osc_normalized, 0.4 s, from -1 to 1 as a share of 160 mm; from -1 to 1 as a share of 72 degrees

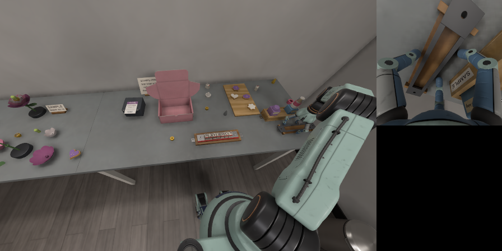R 407 -512 21, -1 0 -100, 100 2 -1, 82, tips 0 -49 146, 43 25 147, -42 25 147. Base. Head -6 57. Camera 41 203 700, 54 -5 -84, -10 -100 0

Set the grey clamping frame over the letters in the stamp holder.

[0.000, 0.000, 0.000, 0.000, 0.000, 0.000, 0.25, 0.000, 0.076, 0.001, -0.060, -0.033, -0.003, 0.053, -0.032, 0.001, 0.000, 0.000, 0.000, 0.000, 0.000]
